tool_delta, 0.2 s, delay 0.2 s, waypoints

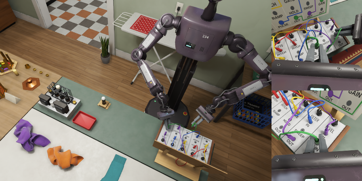R 305 1175 559, 24 69 -68, -94 -1 -34, 10. L 458 1080 545, -58 71 -40, -57 0 82, 10. Base. Camera 1277, 5 80 59, 100 -7 0

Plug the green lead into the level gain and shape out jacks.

R490500510501499500490 L500499501500500500490 B500500500
